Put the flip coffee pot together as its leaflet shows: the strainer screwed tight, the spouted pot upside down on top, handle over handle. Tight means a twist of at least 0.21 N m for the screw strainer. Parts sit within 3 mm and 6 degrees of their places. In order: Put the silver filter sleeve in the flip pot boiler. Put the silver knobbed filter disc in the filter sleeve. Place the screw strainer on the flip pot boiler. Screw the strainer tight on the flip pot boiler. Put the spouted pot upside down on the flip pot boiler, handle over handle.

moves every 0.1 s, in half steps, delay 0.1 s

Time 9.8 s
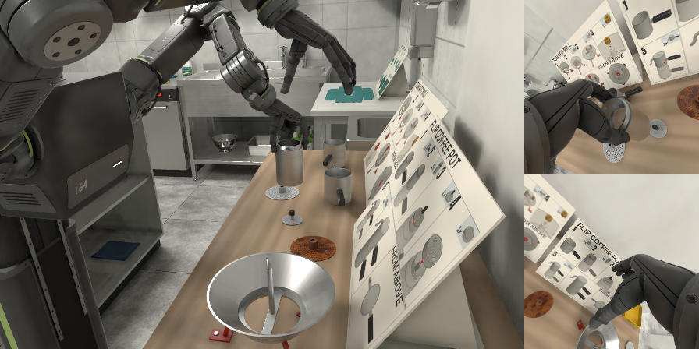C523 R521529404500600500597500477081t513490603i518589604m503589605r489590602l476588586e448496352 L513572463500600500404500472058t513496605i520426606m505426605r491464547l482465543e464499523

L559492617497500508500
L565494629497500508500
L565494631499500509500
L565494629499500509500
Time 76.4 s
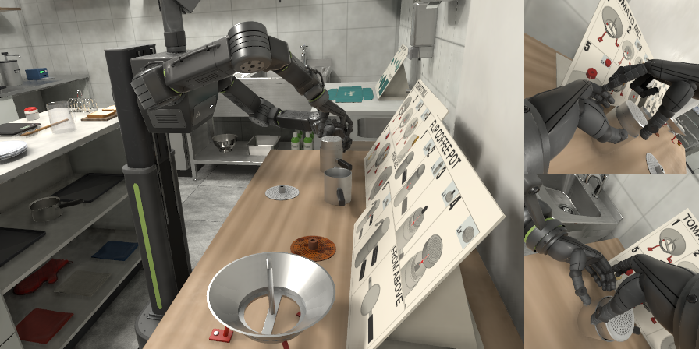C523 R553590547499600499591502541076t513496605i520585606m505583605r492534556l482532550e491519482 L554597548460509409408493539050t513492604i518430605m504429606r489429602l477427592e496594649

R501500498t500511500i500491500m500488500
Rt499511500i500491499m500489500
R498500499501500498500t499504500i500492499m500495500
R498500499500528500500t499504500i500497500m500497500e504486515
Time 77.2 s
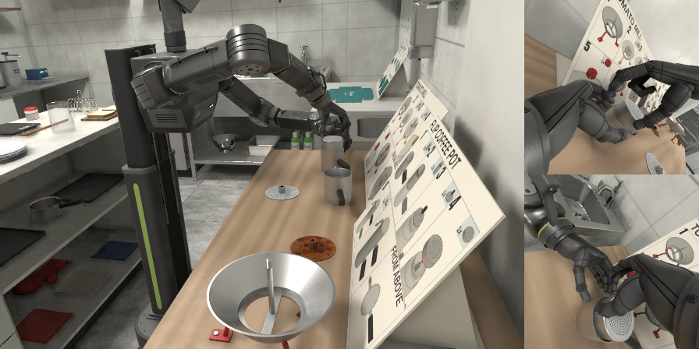C523 R553591547499600500598501518043t513513604i519570605m505568604r492534555l482533549e492518483 L554597548460508409408493540050t513492604i518430605m504429606r489429602l477427592e495594649

R497498500500590497500t500495500i501500500m500503501r500499501l500500501
R497498500500584500500i501505500r500500502
R497498500498572499500e518498560
R497498500498550499500r500500501
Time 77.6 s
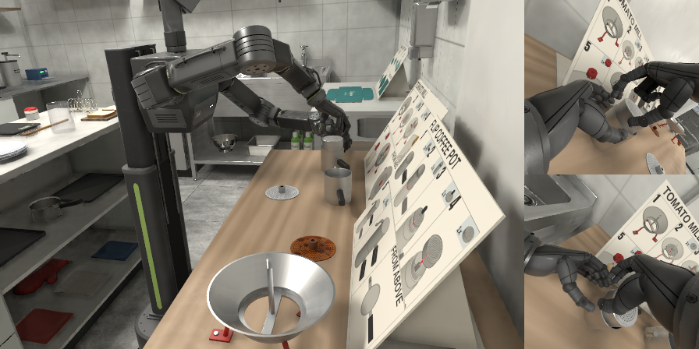C523 R553591547500600501595500470046t513511604i520570605m505570605r492534555l482533550e495520491 L554597548460508409408493540050t513492604i518430605m504429606r489429602l477427592e496594649

hold
hold
hold
hold
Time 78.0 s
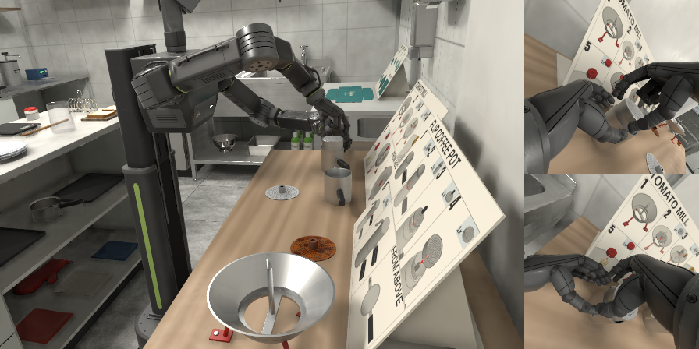C523 R553591547501600500591499459049t513509604i520570605m505570605r492534556l482533550e496519495 L554597548460508409408493540050t513492604i518430605m504429606r489429602l477427592e496594649

hold
R498498499500508500500
R498498499500516500500
R497498498500522500500e504494522
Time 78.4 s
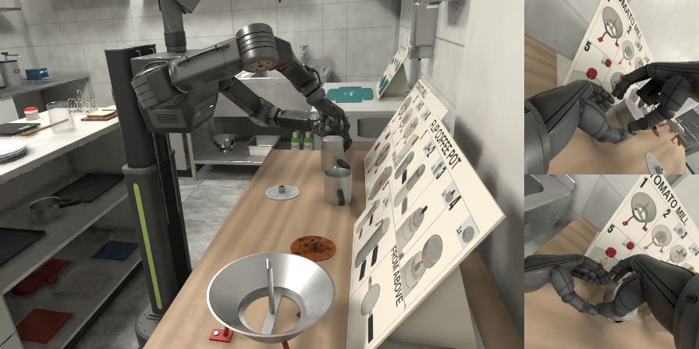C523 R553591547500600500590499456049t513509604i520570605m505570605r492534556l482533550e496519496 L554597548460508409408493540050t513492604i518430605m504429606r489429602l477427592e496594649

R496500499500522500500
R496498499500516500500
hold
R498498499
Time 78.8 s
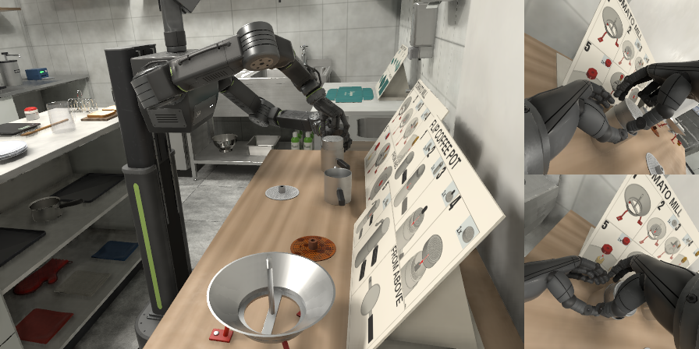C523 R553591547500600500585500447049t513509604i520570605m505570605r492534556l482533550e496518499 L554597548460508409408493540050t513492604i518430605m504429606r489429602l477427592e495594649

hold
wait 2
R497496498t500495500i500505500m500505500e498490506
R497494498500494500500t500489500i500510500m500510500e495484504
R497494498500460500500t500486500i500511500m500513500e488482476
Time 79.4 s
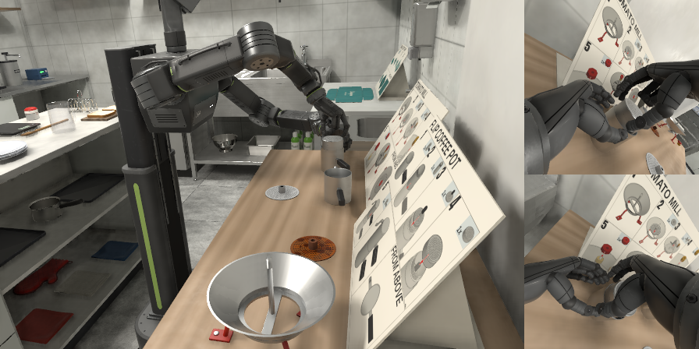C523 R553590547500600500585500447058t513504604i520575606m505575606r492534556l482533550e496517499 L554597548460508409408493540050t513492604i518430605m504429606r489429602l477427592e495594649

R498496499502420501500i500509500
R497498498502388501500i500505500
R498498496500374500500
R497498498501368498500
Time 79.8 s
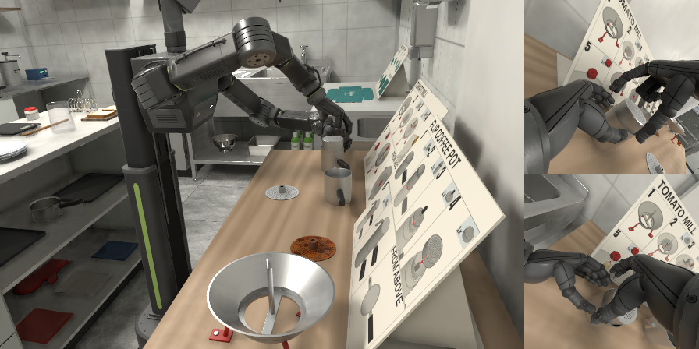C523 R553590547499600500599501487078t513494604i520584606m505584605r492534556l482533550e493517488 L554597548460509409408493540050t513492604i518430605m504429606r489429602l477427592e496594649

R497498498501376498500t500504500i500498500m500498500
R498498499504410498500t500509500i500492500m500492500e487524453
R500500497t500512500i500489500m500489500
R500502500t500510500i500490500m500489500
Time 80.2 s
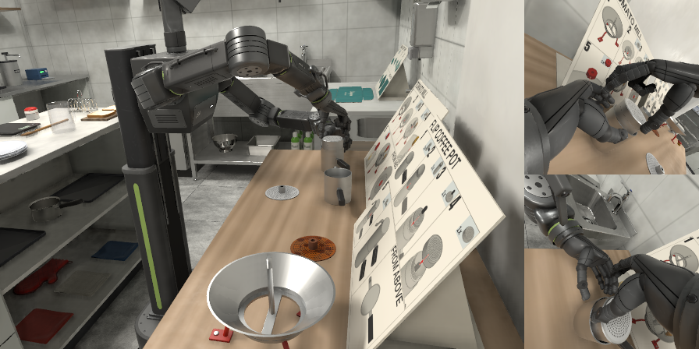C523 R553590547500600499587501549067t513499605i520579606m505579605r492534556l482533550e490520479 L554597548460509409408493539050t513492604i518430605m504429606r489429602l477427592e495594649

R498502499501500498500t499505500i500497500m500495500
R498500499500528500500t499503500i500497500m500497500
R498500499500556500500t499508500m500497500r500500499l500500499
R497498500500578500500t500516499i499493500m500493499r500500498l501500498
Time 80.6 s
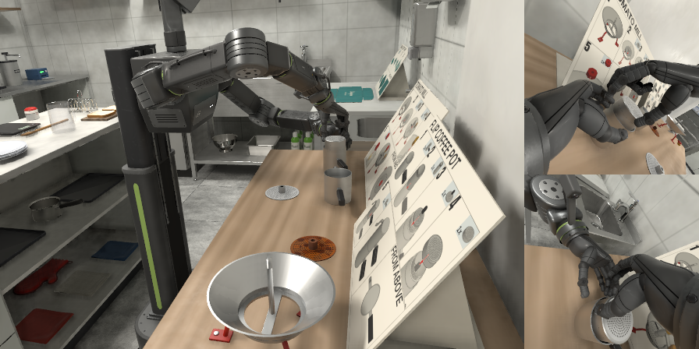C523 R553591547500600500589500546053t513507604i520572606m505572606r492534556l482533550e490519480 L554597548460508409408493540050t513492604i518430605m504429606r489429602l477427592e495594649

R497498500498588499500t501524496i499489499m500489498r500500497
R497498500500592497500t500495500i500501500m500502500r500500501l500500501e522506548
R497498500500592497500i501504500
R497498500498584499500
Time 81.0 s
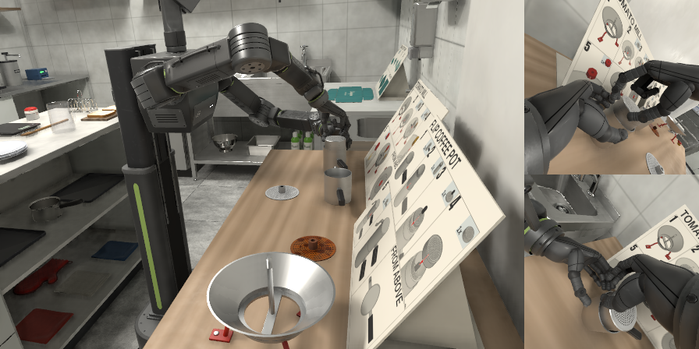C523 R553591547500600500600500498034t513519604i519567606m505566605r492534554l482533549e493519487 L554597548460508409408493540050t513492604i518430605m504429606r489429602l477427592e496594649

R497498500498574499500e518498560
R497498500498550499500
hold
hold
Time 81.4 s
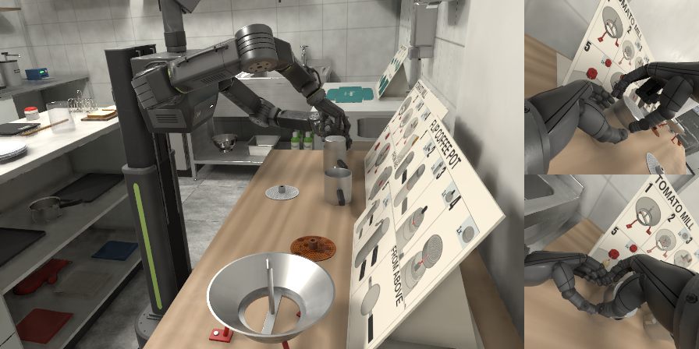C523 R553591547500600500592500461050t513508604i520570606m505571605r492534556l482533550e496519495 L554597548460508409408493540050t513492604i518430605m504429606r489429602l477427592e496594649

R497498498500502500500
hold
hold
R498500499500508500500
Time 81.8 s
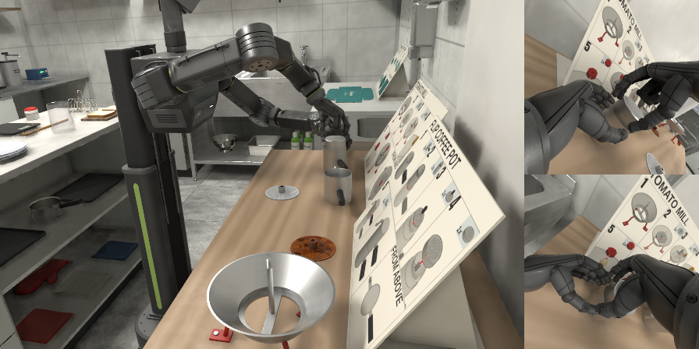C523 R553591547500600500591500459050t513508604i520570606m505571605r492534556l482533550e496519495 L554597548460508409408493540050t513492604i518430605m504429606r489429602l477427592e496594649

R498500499500516500500
R498500499500522500500e504496522
R496498499500522500500
R497498498500516500500
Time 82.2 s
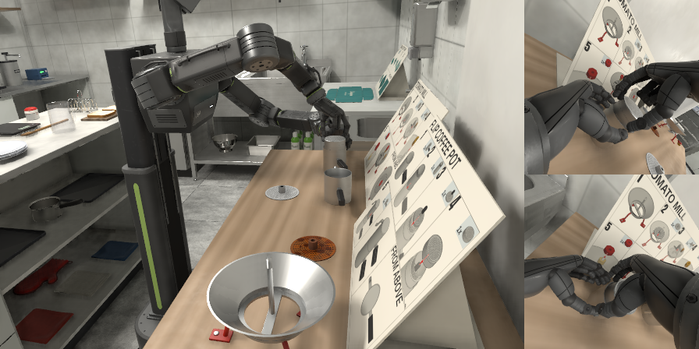C523 R553591547500600500587500450050t513508604i520570606m505571605r492534556l482533550e496518498 L554597548460508409408493540050t513492604i518430605m504429606r489429602l477427592e496594649

hold
Rm500499500
hold
hold
R498496499t500497500i500503500m500502500e499490509
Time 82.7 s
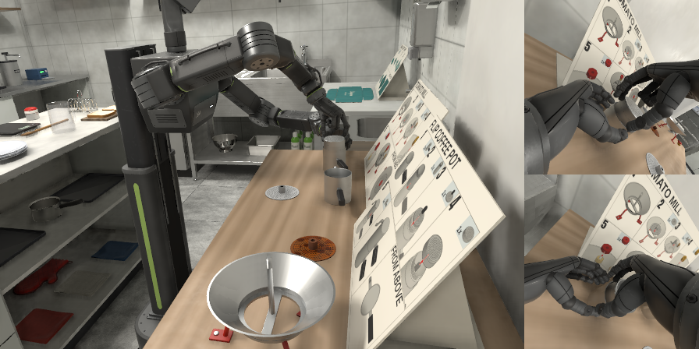C523 R553591547500600500585500447050t513508604i520570606m505571605r492534556l482533550e496518499 L554597548460508409408493540050t513492604i518430605m504429606r489429602l477427592e496594649

R498494499500494500500t500492500i500509500m500509500e495482506
R498494499500458500500t500487500i500514500m500517499e489482477
R496496499500418500500t500489500m500516499
R497498498500388500500m500507500
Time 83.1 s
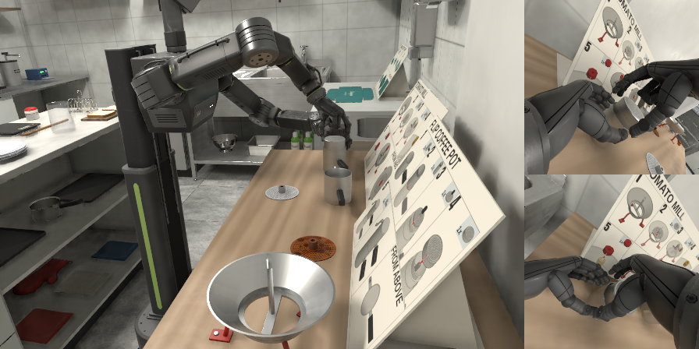C523 R553590547500600500593500463076t512496605i520583606m505585605r492534556l482533550e495516496 L554597548460508409408493540050t513492604i518430605m504429606r489429602l477427592e495594649

R496498495501374498500m500500501
R497498498503370500500
R497498498503376500500t500503500i500498500m500497500
R498498499504410498500t500508500i500492500m500492500
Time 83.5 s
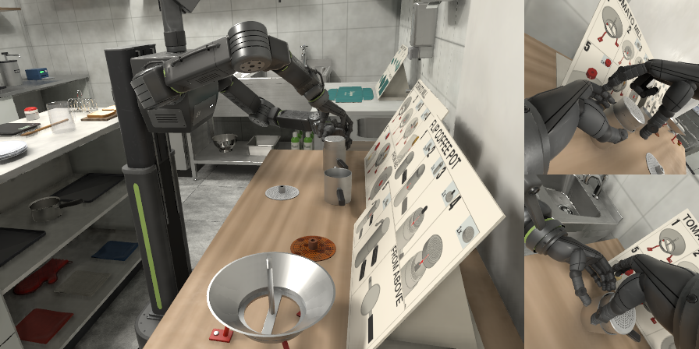C523 R553591547499600499594502533077t513495605i520584606m505585606r492534556l482533550e491519482 L554597548460509409408493539050t513492604i518430605m504429606r489429602l477427592e495594649

R501500498502450497500t500511500i500489500m500489500
Rt500510500i500490500m500488500
R498500499501500498500t500504500i499500500m500498500
R498500499500528500500t500517499i499493500m500492499r500500498l500500498
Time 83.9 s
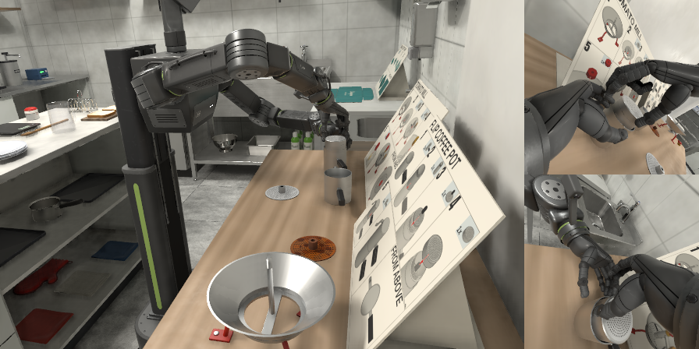C523 R553591547500600500586500552056t513506605i520574606m505574606r492534556l482533550e490521478 L554597548460508409408493539050t513492604i518430605m504429606r489429602l477427592e495594649

R497500498500558500500t501530495i499486499m500486497l501500498e507480527
R497498500500580500500t502537490i499480497m500481495r500500497
R496496502501590498500t499490501i501503500m500503501r500500501l500500501
R499498502501592498500t499477503e522508548
